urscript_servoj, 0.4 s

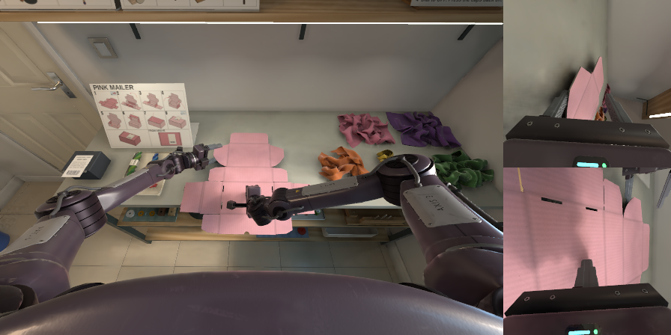R joints 66 23 -119 97 -8 -55 35, 478 15 874, 65 21 -73, 75 1 67, 0. L joints 47 34 -79 49 -3 30 145, 682 160 901, 60 -70 -38, 24 -29 93, 70. Torso joints 861. Base. Head 0 54. Camera 131 1 1561, 58 0 -82, 0 -100 0
servoj([1.1443, 0.3944, -2.0740, 1.6912, -0.1470, -0.9613, 0.6032]) # right
rq_move(255) # right
servoj([0.8278, 0.5911, -1.3833, 0.8519, -0.0571, 0.5292, 2.5282]) # left
rq_move(92) # left
set_torso([0.861])
set_base([0.000, 0.000, 0.0000])
set_head([-0.0001, 0.9507])

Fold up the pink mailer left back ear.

servoj([1.1259, 0.3693, -2.1030, 1.6408, -0.1017, -0.9414, 0.5904]) # right
servoj([0.8294, 0.5853, -1.3841, 0.8409, -0.0585, 0.5341, 2.5287]) # left
set_base([0.000, 0.000, 0.0002])
